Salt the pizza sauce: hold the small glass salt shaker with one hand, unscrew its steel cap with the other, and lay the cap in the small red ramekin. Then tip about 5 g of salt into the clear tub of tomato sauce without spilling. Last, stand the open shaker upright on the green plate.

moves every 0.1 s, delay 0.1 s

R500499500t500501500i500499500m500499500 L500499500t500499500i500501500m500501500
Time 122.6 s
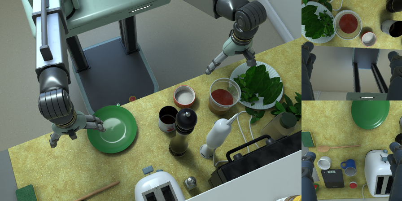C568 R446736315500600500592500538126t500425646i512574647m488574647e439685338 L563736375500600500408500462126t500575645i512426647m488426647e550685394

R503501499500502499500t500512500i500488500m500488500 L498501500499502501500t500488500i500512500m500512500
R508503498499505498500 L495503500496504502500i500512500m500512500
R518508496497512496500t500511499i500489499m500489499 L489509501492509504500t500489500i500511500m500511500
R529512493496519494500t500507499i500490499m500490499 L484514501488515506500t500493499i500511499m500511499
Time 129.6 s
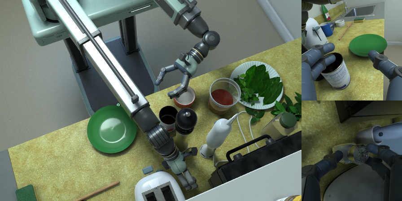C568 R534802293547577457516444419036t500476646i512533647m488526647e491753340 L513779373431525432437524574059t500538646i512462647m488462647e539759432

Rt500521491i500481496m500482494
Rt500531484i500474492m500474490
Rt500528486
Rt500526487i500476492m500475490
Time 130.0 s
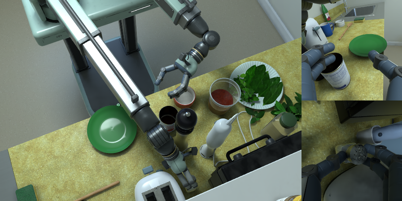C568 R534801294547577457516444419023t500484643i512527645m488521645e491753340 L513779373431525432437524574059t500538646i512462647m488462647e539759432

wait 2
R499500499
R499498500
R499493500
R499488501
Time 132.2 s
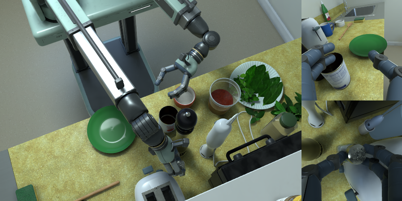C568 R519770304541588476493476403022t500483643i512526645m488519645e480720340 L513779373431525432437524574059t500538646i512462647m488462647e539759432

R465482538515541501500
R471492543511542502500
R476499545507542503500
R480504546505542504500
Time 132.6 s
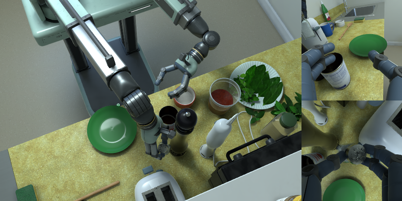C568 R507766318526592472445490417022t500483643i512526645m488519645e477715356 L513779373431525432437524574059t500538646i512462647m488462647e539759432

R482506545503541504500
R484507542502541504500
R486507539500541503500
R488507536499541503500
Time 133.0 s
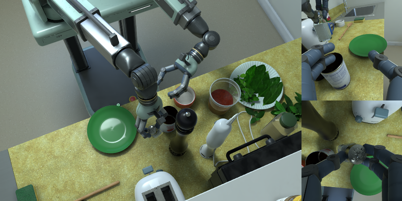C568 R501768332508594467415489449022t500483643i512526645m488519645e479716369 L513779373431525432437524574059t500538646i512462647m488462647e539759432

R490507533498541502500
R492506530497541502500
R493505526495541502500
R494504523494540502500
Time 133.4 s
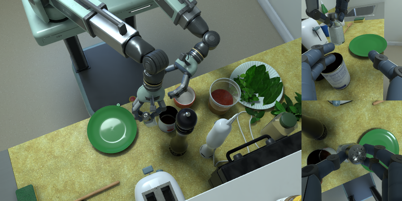C568 R496771345485592465401486505022t500483643i512526645m488519645e488720384 L513779373431525432437524574059t500538646i512462647m488462647e539759432

R495504520494539502500
R496504517495534502500
R497503514496528502500
R498501509497520501500
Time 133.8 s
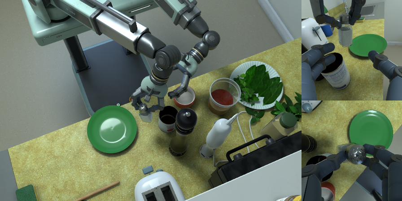C568 R495773351469590468411485544022t500483643i512526645m488519645e494722386 L513779373431525432437524574059t500538646i512462647m488462647e539759432

R498501506498513501500
R499500503499507500500
hold
hold
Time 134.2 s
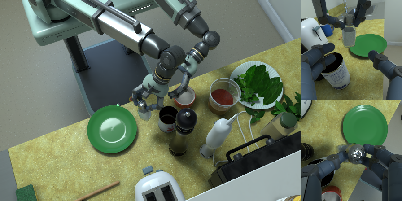C568 R494774354463589472420486558022t500483643i512526645m488519645e497723387 L513779373431525432437524574059t500538646i512462647m488462647e539759432

hold
L496501496
L491503490499499500500
L484505483499498501500
L480506478499497501500
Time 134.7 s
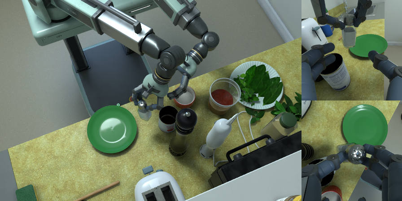C568 R494774354464589472420486558022t500483643i512526645m488519645e497723386 L511780371431524432436524573059t500538646i512462647m488462647e536760430

L477507475499497501500
L477507475499497501500
L477507475
L478506476500498501500t500499500
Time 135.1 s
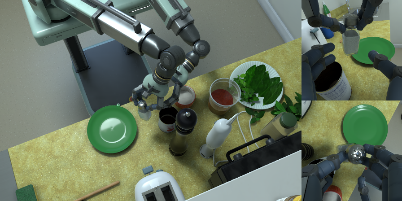C568 R494774354464589472420486558022t500483643i512526645m488519645e497723386 L504782363433523430434524571059t500538646i512462647m488462647e531762426

L480505479t500493499i500505500m500505500
L483504483500499500500t500495500
L488502488i500505500m500505500
L492501493t500491499i500507499m500507499
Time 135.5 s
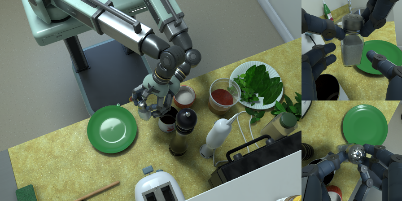C568 R494774354464589472420486558022t500483643i512526645m488519645e497723386 L496785354434522428432524570050t500534645i512466647m488466647e524765419

L496500497t500495500i500504500m500504500
Lt500495500i500505500m500505500
Lt500496500i500504500m500504500
Lt500496500i500505500m500505500
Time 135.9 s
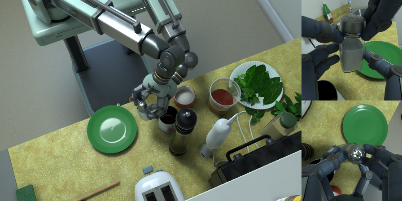C568 R494774354464589472420486558022t500483643i512526645m488519645e497723386 L495785353434522428432524570037t500527645i512472646m488473646e524765418

L500499500t500495500i500505500m500505500
Lt500495499i500504500m500503500
Lt500482493i500513496m500513496
Rt500526488i500477492 Lt500471487i500522492m500522492
Lt500468484i500525490m500525490
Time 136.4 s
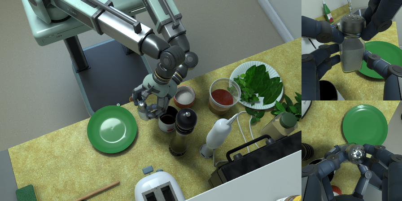C568 R494774354464589472420486558022t500483643i512526645m488519645e497723386 L495785353434522428432524570033t500524645i512474646m488474646e524765418

Rt500520492i500483495m500483494 Lt500468484i500526490m500526490
Rt500507497i500494498m500494498 Lm500526491
Rt500499499i500501500m500501500
Rt500498499i500503500m500503500 Lt500469485
Rm500502500
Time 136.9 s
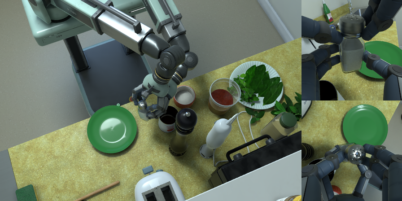C568 R494773354464589472420486558027t500480643i512528645m488521645e497723387 L495785353434522428432524570032t500523644i512475646m488475646e524765418

hold
Rt500494500i500504500m500506500
R498499500500500496500t500490502i500502501m500508501
R497497501501500492500t500489502i500500501 L500499500500501500500
R496495501503501486500t500494502i500499501 L500499500500502500500
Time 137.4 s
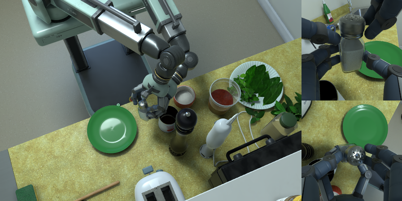C568 R494773354465589472420487558036t500475644i512530646m488526646e496723387 L495785353434522428432524570032t500523644i512475646m488475646e524765418

R495494501504501481500 L500499500500502500500
R495494501504501478500 L500499500500503499500
R495494501504501477500 L499498500501503499500
R496494501504501478500i500501500 L499498499501503499500
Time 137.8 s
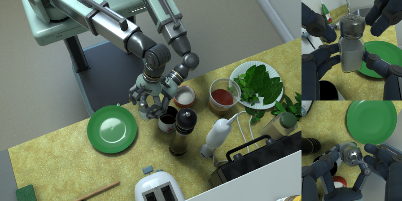C568 R493772354488596476419504559043t500469646i512529646m488529646e481718386 L495785353432523430435524572032t500523644i512475646m488475646e525764416

R497495500503501480500 L500499499501503500500
R498496500502500484500 L500499500500503500500
R499497500502500489500
R499498500501500494500 L500499500
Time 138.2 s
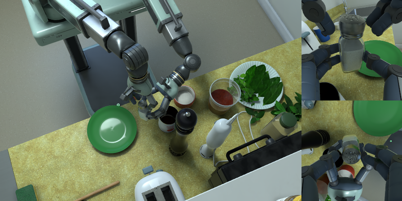C568 R492770354510597480422520560044t500469646i512530646m488529646e469717385 L495785353430524433437524574032t500523644i512475646m488475646e526764415

hold
hold
hold
R500499499499500502500 L499499501500498500500
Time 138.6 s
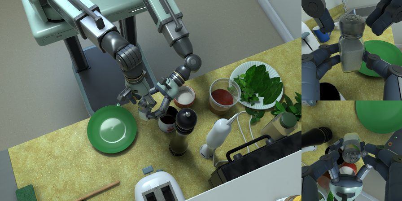C568 R492770354514597481423523560044t500469646i512530646m488529646e468717385 L495785353429524433438524574032t500523644i512475646m488475646e526764415

R501500499498500503500 L499499501500496501500
R502500499497499504500 L499499501500494501500
R502500500497499504500t500505500i500495500m500495500 L500499501500495501500
hold
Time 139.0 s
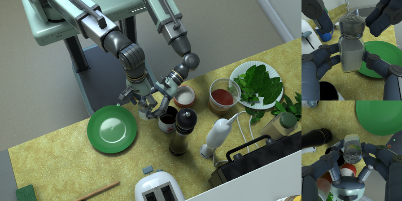C568 R493770354510597478422521559042t500470646i512530646m488529646e471717386 L495785353433523429433523571032t500523644i512475646m488475646e524764417

R500499500t500505500 L500499500
Rt500505500i500495500m500495500
Rt500505500i500495500m500496500
Rt500505500m500496500
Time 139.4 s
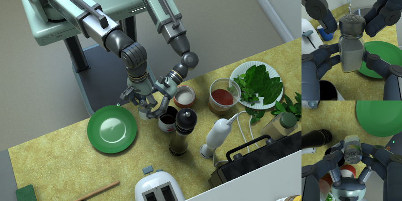C568 R493770354509597477422521559031t500476646i512524646m488523646e471717386 L495785353434523429433523570032t500523644i512475646m488475646e524764418

Rt500505500i500495500m500495500
Rt500501500i500495500m500501500
Rt500507498i500496499m500496499
Rt500519492i500487495m500486495
Rt500525488i500482493m500481493
Rt500523489
Rt500523489i500482493m500481493
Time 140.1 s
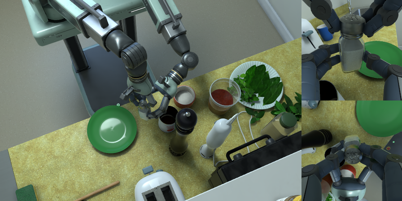C568 R493770354509597477422521559023t500481645i512520646m488521646e471717386 L495785353434523429433523570032t500523644i512475646m488475646e524764418

Rt500523490
Ri500481493m500480493
Rt500524489
Ri500480492m500479492
Rt500525488
Rt500526488i500479492m500478492
Rt500527487i500478491
R499499500500498501500m500477491
R499499500500496501500t500528486i500477491
R500499500500494501500
R500499500499493501500t500529485i500476490m500476490
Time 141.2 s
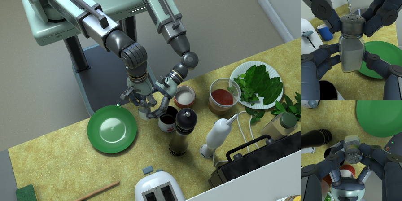C568 R493770354509597478420520556022t500481645i512520646m488521646e471717386 L495785353434523429433523570032t500523644i512475646m488475646e524764418

R500499500499491502500t500531484i500475489m500475489
R500499500499490503500m500474489
R500499500499488503500
R500499500499487503500i500474489 L499499500500500500500
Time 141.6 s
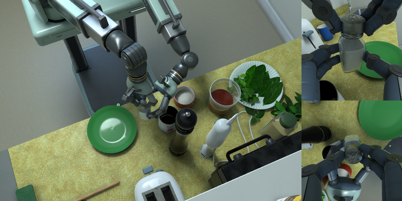C568 R493770354509597478414519548022t500481645i512520646m488520646e471717386 L495785353434523428432523570031t500524644i512475646m488475646e524764418

R500499500499486503500
R500499500498486503500
R500499501498486503500
R500500501499490502500
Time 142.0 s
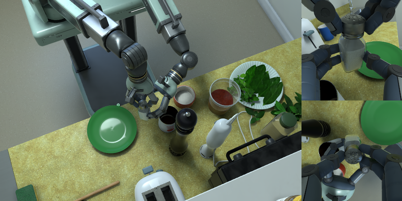C568 R493770354508597477407516532022t500481645i512520646m488520646e471717386 L495785353435522428431523569030t500524645i512476645m488476645e523764418

hold
hold
hold
R501499500500495501500
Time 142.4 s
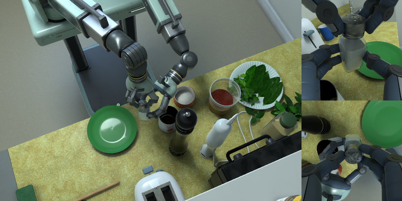C568 R493770354508597477405515527022t500481645i512520646m488520646e471717386 L495785353435522428431523569030t500524645i512476645m488477645e523765418

R501499500499493502500
R501499500499491502500
R500499500499491502500
R500499500500493501500
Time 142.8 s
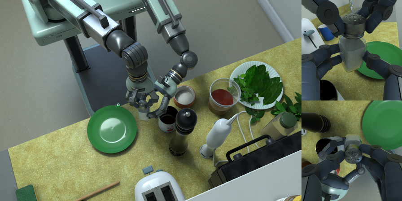C568 R493770354508597477403513519022t500481645i512520646m488520646e472717386 L495785353435522427431523569030t500524645i512476645m488477645e523765418

hold
hold
hold
R500500500499495501500
R500500500499492501500
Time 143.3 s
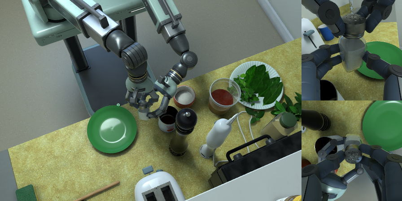C568 R493770354508597478402512517022t500481645i512520646m488520646e472717386 L495785353435522427431523569030t500524645i512476645m488477645e523765418

R501500500499491502500
R501499500499491502500
hold
hold
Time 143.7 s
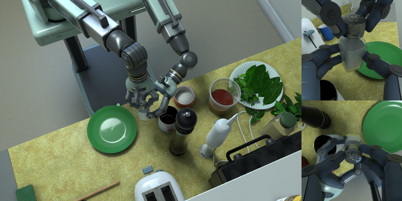C568 R493770354508597477401510509022t500481645i512520646m488520646e472717386 L495785353435522427431523569030t500524645i512476645m488477645e523765418

R500500500500497500500
hold
hold
R500499500499492502500
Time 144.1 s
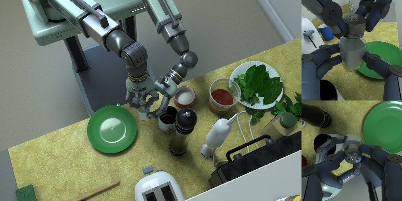C568 R493770354508597477401510506022t500481645i512520646m488520646e471717386 L495785353435522428431523569030t500524645i512476645m488477645e523765418

R500499500499485503500
R500499500498475505500
R500499500498468507500 L500499500499502499500
R500499500497460509500 L500499500500507498500
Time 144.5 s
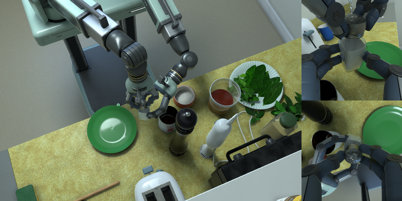C568 R493770354509597478401506486022t500481645i512520646m488520646e471717386 L495785353434522428432523569030t500524645i512476645m488477645e524765418

R500499500497453511500 L501499499500513497500
R500499500496449512500 L502498497501519495500
R500500500496448512500 L502498497501522494500
R500499500497455510500 L502498497501520495500
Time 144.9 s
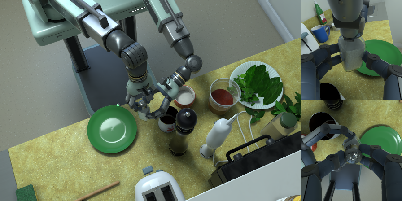C568 R493770355508597478420493441022t500481645i512520646m488520646e472717386 L495785353426525437442524578030t500523644i512475646m488476646e528764412

R499499500498464508500 L501498498501515497500
R499499500499478505500 L500498499500509498500
hold
hold
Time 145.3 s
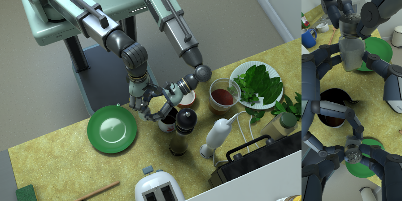C568 R493770355508597479458484411022t500481645i512520646m488520646e472717386 L495785352416530454461526588030t500523644i512475646m488476646e535762401

R500500500
hold
Lt500476490i500519494m500518494
Lt500492498i500507499m500506499
Lt500501500i500499500m500499500
Lt500503500i500497500m500497500
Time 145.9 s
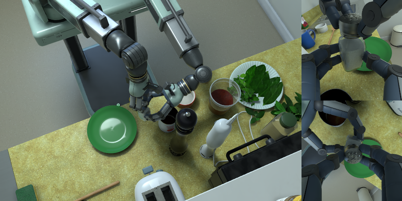C568 R493770355508597479459484410022t500481645i512520646m488520646e472717386 L495785352416530455461526589031t500523644i512475646m488476646e535762401

Lt500504500i500496500m500495500
Lm500496500
Lt500502500i500499500
Ri500474488
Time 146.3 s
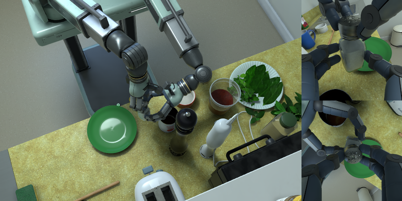C568 R493770355508597479459484410022t500481645i512520646m488520646e472717386 L495784352416530455461526589039t500528645i512471646m488472646e535762401

L500500500500499500500
L498500500500496503500t500502500i500499500m500499500
L497499500500492507500
L496499500500490508500t500502500m500499500
